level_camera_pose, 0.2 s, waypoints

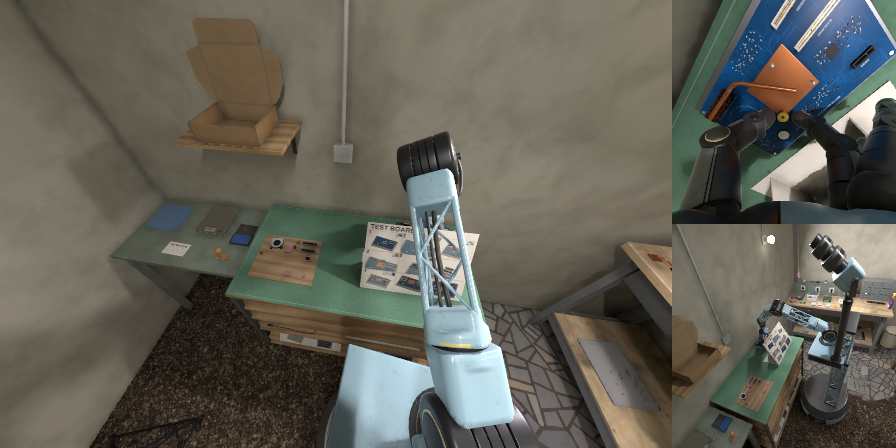R 425 855 706, -1 100 0, 48 0 -88, 23, tips 0 -24 176, 30 119 162, 0 22 179, -30 117 163. Base. Head 15 48. Camera 1741, 0 74 67, 100 0 0
R606714427499600500548500412023t500500500i500500500m500500500r500500500 B500500500 E500500

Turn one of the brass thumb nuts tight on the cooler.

R607713427499600500576500435022i500504497r500506495 B500500501
